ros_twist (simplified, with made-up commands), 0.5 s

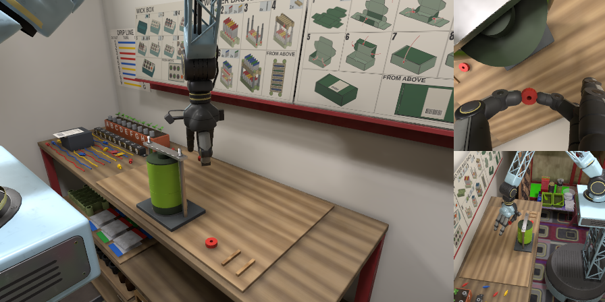R 623 177 926, 0 0 -100, 60 80 0, 23, tips 0 -25 158, 30 108 170, 0 21 160, -30 99 175. Base. Camera 81 -400 1275, 69 62 -38, 66 -75 -2

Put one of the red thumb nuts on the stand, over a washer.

twist: {linear: {x: 0.003, y: 0.068, z: 0.048}, angular: {x: 0.01, y: -0.01, z: 0.74}}
gripper: {position: 0.008}
thumb: {thumb_x: 0.000, thumb_y: 0.000, thumb_z: 0.000}
index: {index_x: 0.000, index_y: 0.000, index_z: 0.000}
middle: {middle_x: 0.000, middle_y: 0.000, middle_z: 0.000}
ring: {ring_x: 0.000, ring_y: 0.000, ring_z: 0.000}
cmd_vel: {linear: {x: 0.000, y: 0.000}, angular: {z: 0.000}}
